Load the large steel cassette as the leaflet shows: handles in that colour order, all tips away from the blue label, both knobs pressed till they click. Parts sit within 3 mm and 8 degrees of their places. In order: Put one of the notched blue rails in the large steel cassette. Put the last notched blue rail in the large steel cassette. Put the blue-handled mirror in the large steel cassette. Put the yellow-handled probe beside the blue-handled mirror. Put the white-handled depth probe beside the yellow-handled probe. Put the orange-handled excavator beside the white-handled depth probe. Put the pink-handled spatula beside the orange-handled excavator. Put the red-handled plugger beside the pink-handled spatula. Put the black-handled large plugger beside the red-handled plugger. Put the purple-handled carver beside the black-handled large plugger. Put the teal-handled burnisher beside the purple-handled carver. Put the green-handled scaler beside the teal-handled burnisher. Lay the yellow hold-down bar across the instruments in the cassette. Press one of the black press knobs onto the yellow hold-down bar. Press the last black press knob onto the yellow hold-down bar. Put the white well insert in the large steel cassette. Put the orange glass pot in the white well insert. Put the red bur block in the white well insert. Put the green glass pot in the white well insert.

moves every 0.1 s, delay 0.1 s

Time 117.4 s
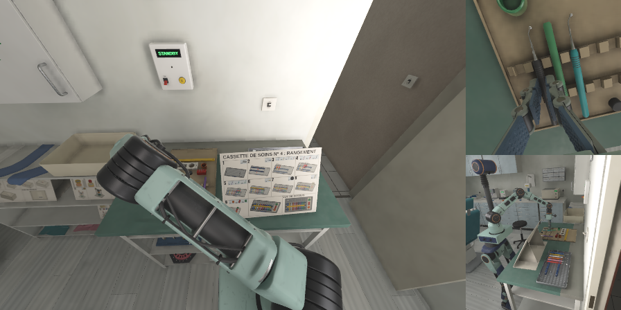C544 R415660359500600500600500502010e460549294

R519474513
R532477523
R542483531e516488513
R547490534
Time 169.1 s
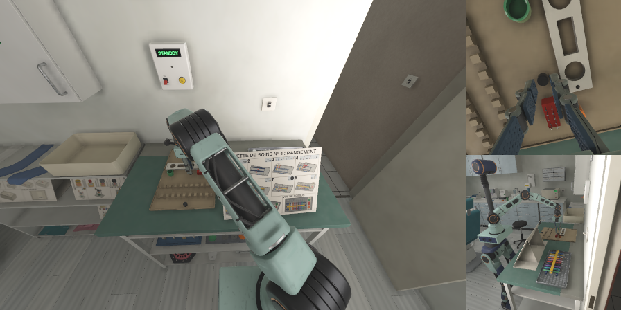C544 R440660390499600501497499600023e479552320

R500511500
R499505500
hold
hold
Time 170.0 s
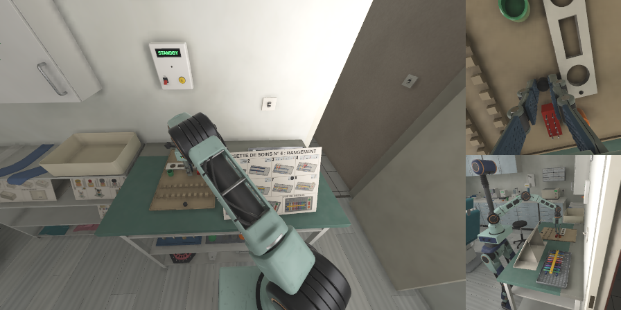C544 R440663390499600501497499600018e478553320

hold
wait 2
R501492500
R502483500
R508472502500501500500
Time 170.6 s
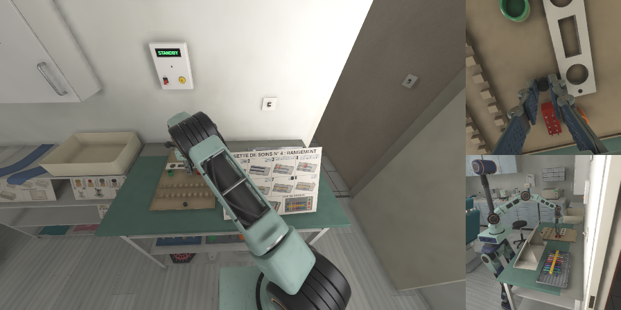C544 R440660390499600501497499600018e478551319

R517467504499503500500
R534470508499507500500
R550477511499511500500
R558486513499515500500
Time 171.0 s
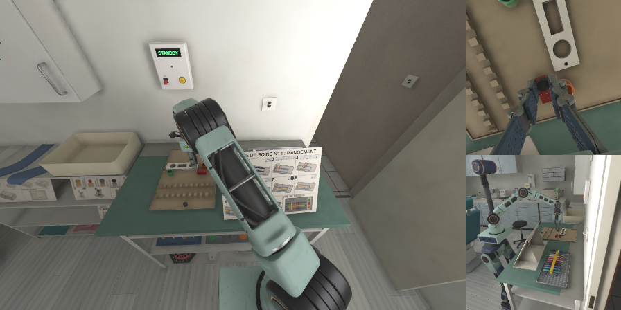C544 R451648393499600501504499600018e483544318

R560492514499517500500e520487503
R560497514500518499500
R561499514500519499500
R561500514500519499500
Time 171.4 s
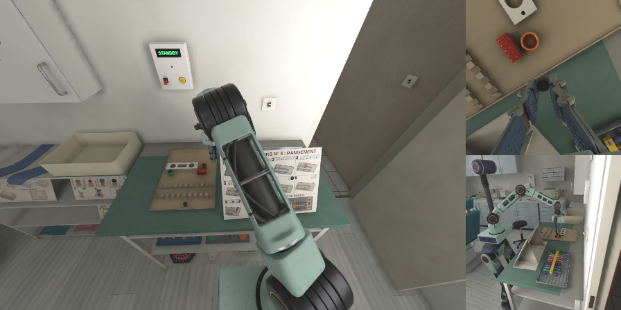C544 R480645399499600500533500594018e495537321

R561500515500519500500
R560500514500519499500
R561501514500518499500
R557503513500514500500e520506513
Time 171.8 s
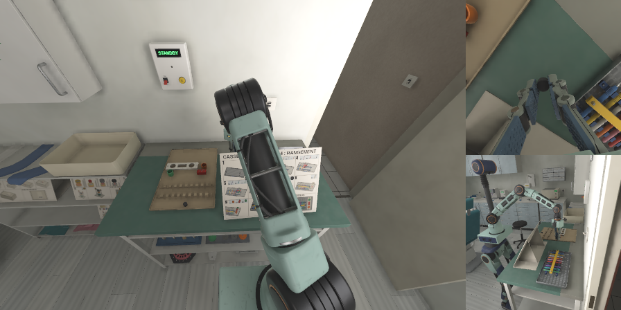C544 R507645405500600500558500581018e505537325

R554504513500512500500
R545506511500508499500
R535508509500504499500
R521511505
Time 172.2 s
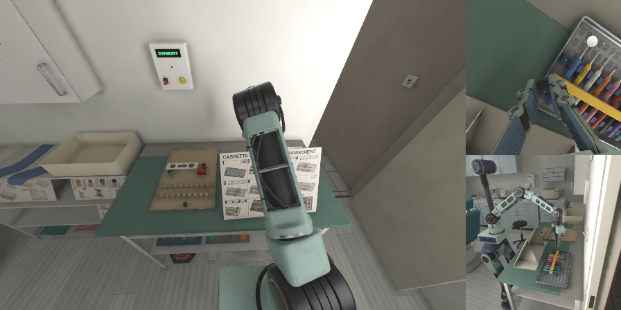C544 R527648410500600500568500573018e513541331

R511512502
R503508501
R501503500
hold
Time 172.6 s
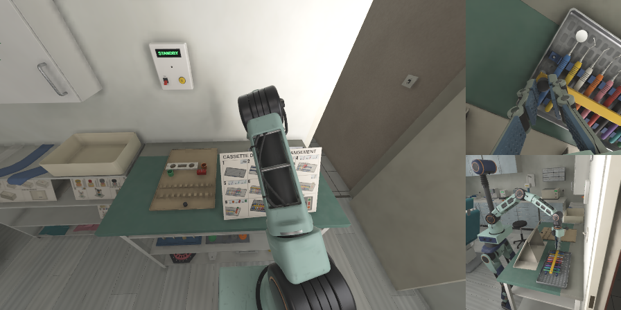C544 R530652410500600500568500573018e515543332

R500500500
hold
R499502500501501500500
R499505499
R499506499
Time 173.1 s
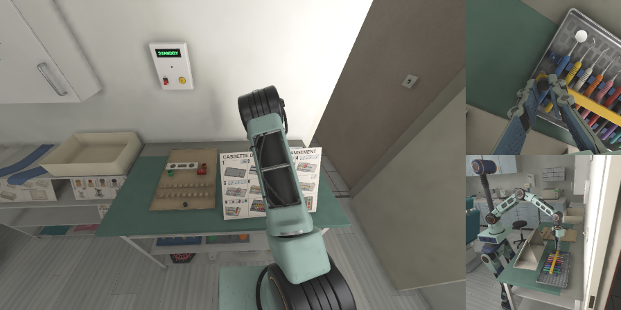C544 R529652410500600501569499573018e514543332

R500506499
R500506499
R500506500
R500506500
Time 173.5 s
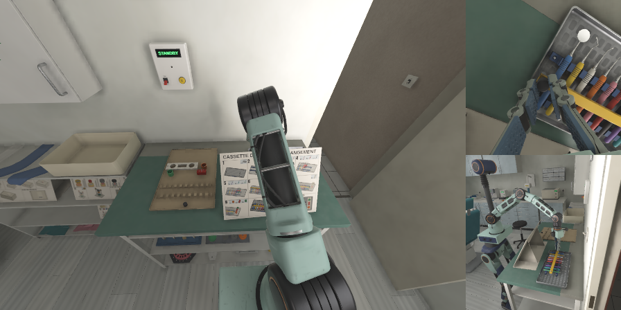C544 R529655410500600501569499573018e514544333

R500506500
R500507500
R500509500
R500510500
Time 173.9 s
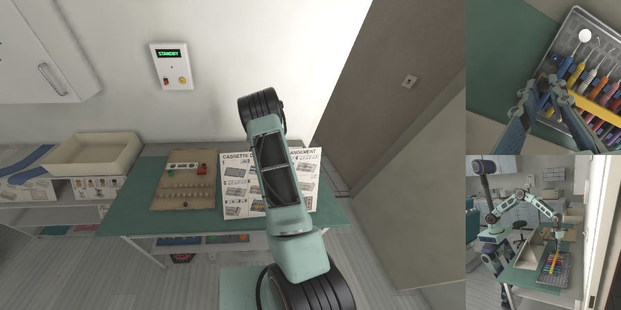C544 R529656410500600501569499573018e515544334

R500511500500500500500
hold
hold
hold
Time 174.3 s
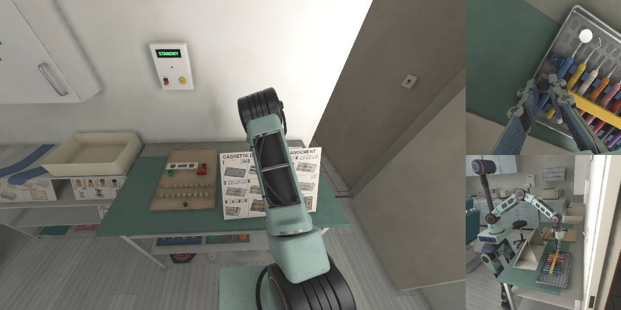C544 R529656411500600502569499573018e515544334

R500506500
R500504500500500500510
hold
hold
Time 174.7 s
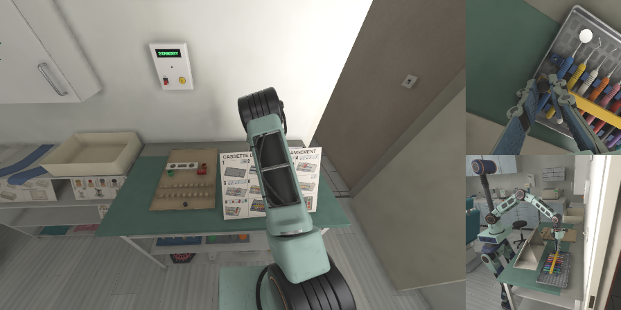C544 R529656410500600502569499573026e515544333

R500504500
hold
hold
R500496500
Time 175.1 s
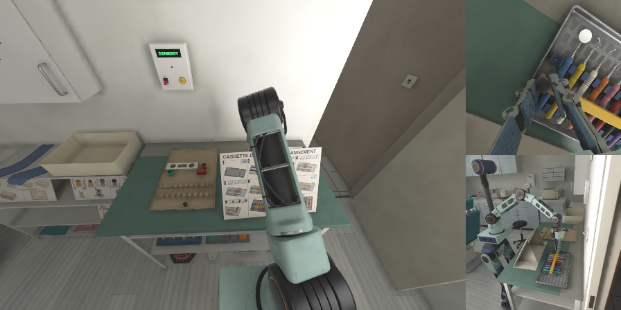C544 R529657410500600502569499573026e515544333

R499487500
R496474499
R490466497500501500500e493486489
R475466494499505500500e484486485
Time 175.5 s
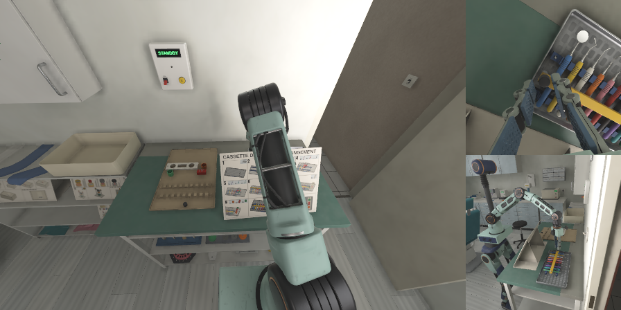C544 R527647410500600502569499572028e513539330

R459471491499509500500
R448482488500516500500
R444492486500522500500
R441498485499526500500
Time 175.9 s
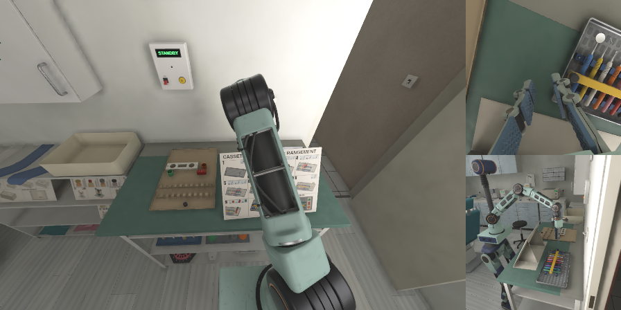C544 R507638405500600502584499555028e503535322

R442499485499527501500
R444500480499527501500e468501482
R446500474500525501500
R449501467500521500500
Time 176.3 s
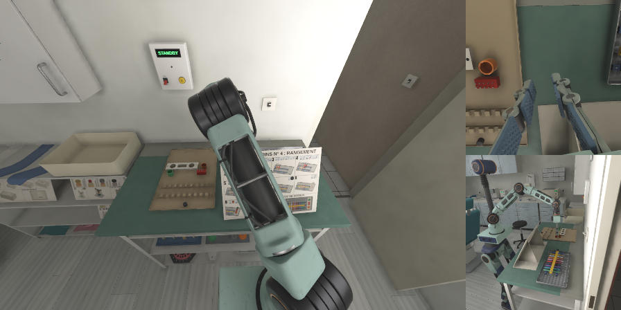C544 R482638396499600501598501518028e489534314

R456501461499516500500
R462502456499509500500
R466502452
R468502449
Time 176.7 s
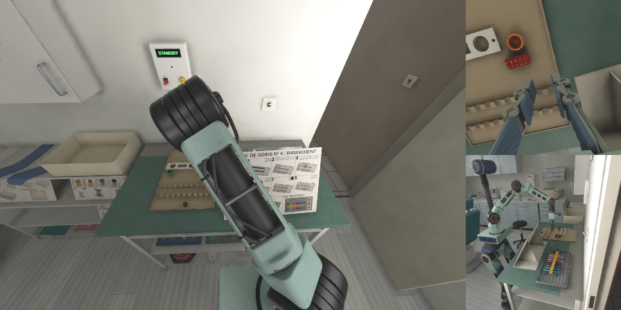C544 R466639380500600501600500503028e483531304

R469503449e492486465
R469504449e492489466
R469505450e493491468
R472510453
